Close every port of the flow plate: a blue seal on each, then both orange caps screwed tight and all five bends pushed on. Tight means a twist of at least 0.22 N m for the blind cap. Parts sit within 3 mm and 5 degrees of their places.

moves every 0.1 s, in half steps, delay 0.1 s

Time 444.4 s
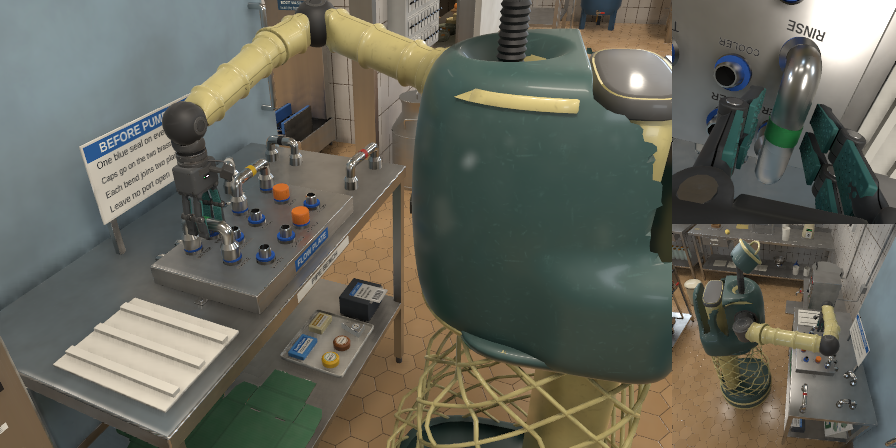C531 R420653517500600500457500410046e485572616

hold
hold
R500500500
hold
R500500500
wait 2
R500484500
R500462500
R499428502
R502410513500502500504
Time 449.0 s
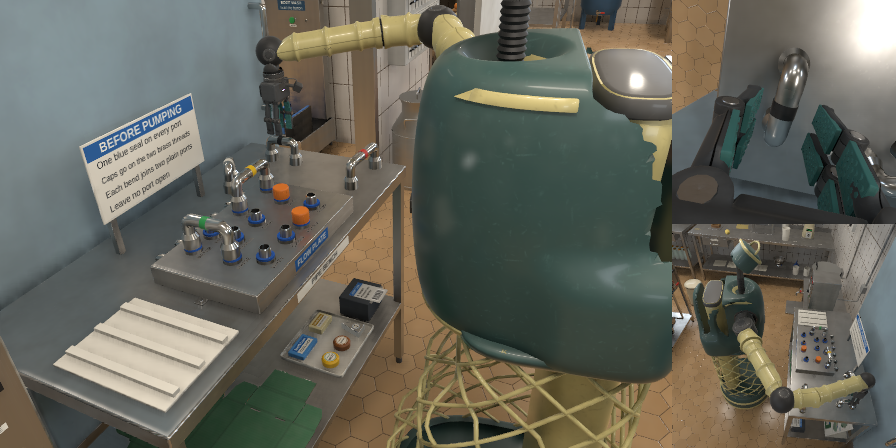C531 R447657668500600500454500411050e567588657

hold
R501502498
R501506498
R501510498
R500514500e496510501
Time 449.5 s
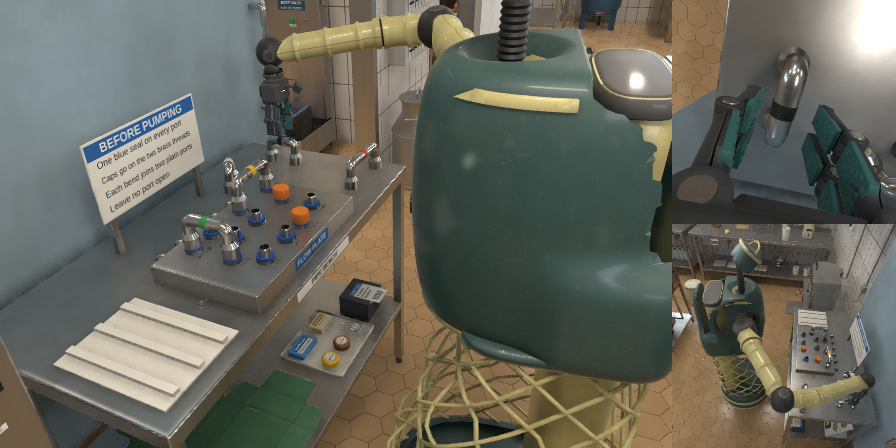C531 R447658668500600500454500411050e566588657

R501518498
R501522498
R501530498
R501538498
R500532500
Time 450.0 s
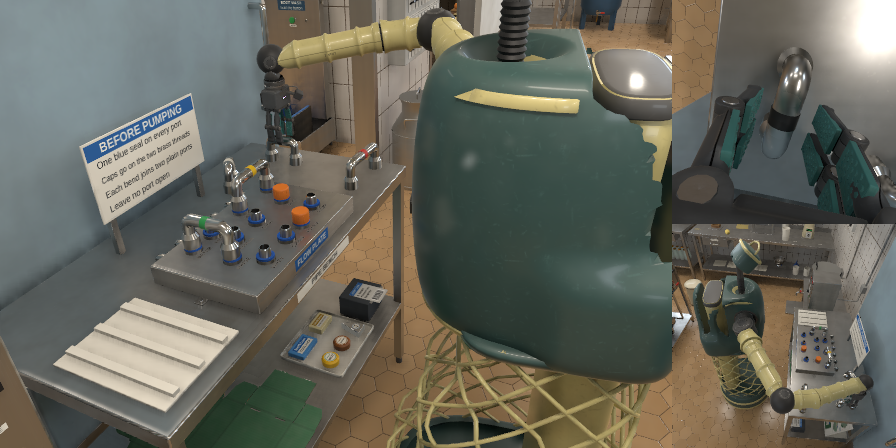C531 R447665668500600500454500411050e566591658

R500520500
R501508498
hold
hold
R499498498500500500466
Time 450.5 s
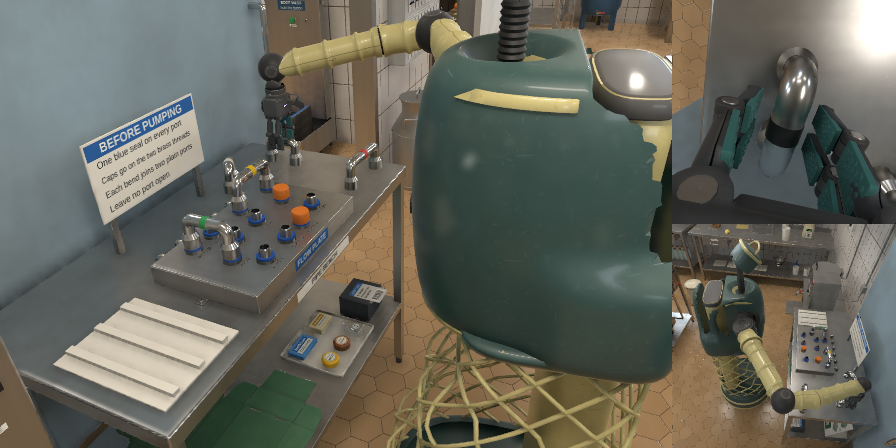C531 R447669668500600500454500411050e565591658

hold
R501498498
hold
hold
hold
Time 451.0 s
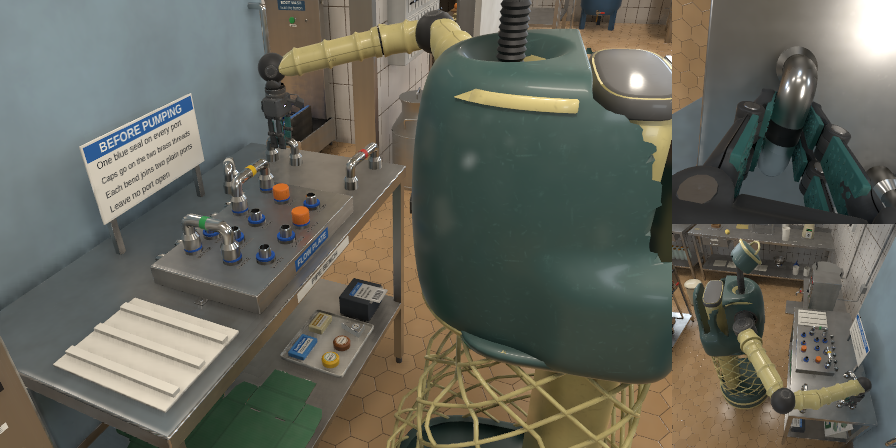C531 R447669668500600500454500411027e565591658

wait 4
R499496498
hold
hold
R501480498
R501460498
R499428498
R499402496
R499386496
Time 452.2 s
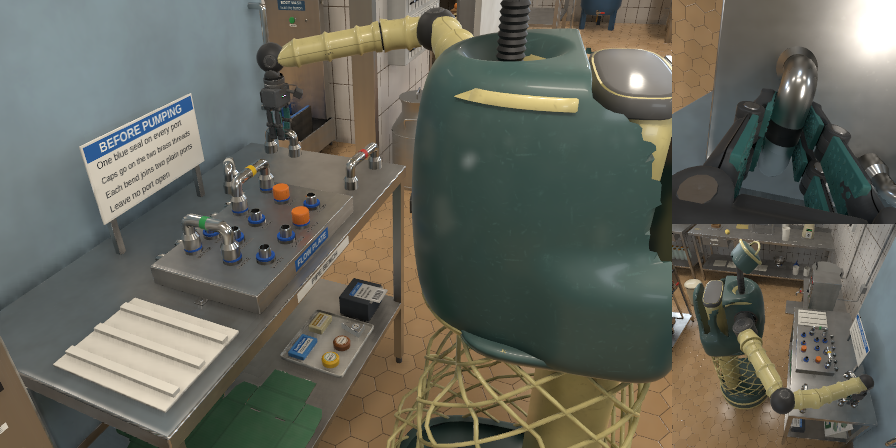C531 R447659668500600500454500411027e566590657

R499384496e501478498
R498382493e499478498
R499390483500498500500e499478498
R501410454500488500500e501482498
R504434424501476498500
